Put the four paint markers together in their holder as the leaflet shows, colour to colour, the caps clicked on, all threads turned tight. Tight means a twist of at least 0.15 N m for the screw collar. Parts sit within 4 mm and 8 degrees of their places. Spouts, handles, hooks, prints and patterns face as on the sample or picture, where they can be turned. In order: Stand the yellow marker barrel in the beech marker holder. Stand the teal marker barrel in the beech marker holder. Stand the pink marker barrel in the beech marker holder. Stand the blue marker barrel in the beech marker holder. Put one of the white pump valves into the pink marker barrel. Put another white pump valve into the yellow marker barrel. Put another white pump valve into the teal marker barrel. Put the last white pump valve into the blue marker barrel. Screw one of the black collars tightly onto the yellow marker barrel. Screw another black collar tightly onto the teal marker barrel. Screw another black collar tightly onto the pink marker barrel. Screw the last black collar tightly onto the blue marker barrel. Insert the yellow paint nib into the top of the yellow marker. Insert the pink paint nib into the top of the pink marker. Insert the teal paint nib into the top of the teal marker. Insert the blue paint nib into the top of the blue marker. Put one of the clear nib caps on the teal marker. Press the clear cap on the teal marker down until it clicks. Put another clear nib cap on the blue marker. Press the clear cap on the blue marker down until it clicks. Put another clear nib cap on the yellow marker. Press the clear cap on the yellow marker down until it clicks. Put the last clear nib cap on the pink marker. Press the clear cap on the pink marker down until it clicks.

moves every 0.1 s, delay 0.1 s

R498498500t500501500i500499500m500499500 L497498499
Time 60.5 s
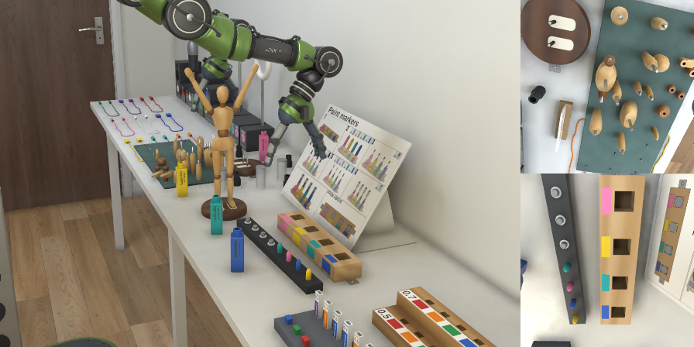C520 R522621612500600500588500547126t500425646i512574647m488574647e459536598 L467619731500600500412500453126t500575645i512426647m488426647e410529706

R499497504500501499500t500509500i500491500m500491500 L497501498500498500500
R500496511500503498500t500512500i500488500m500488500 L495504496501494499500
R502494522500506496500t500511499i500489499m500489499 L492510492501487498500
R504491534501509494500t500510499i500490499m500490499 L488516488502481498500
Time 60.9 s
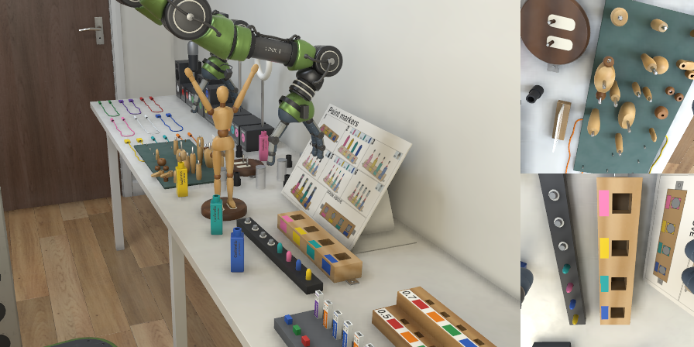C520 R522621614501600500589499545111t500435646i512563647m488563647e459536598 L467620730500600501413500450126t500575645i512426647m488426647e410529706

R504487546501512492500t500511500i500489500m500489500 L483520484502474497500
R504483555501515490500t500512500i500488500m500488500 L479522480503469496500
R503480561501516490500t500512500i500488500m500488500 L472519476502465496500
R501477563502517490500t500512500i500488500m500488500 L465513472501463497500
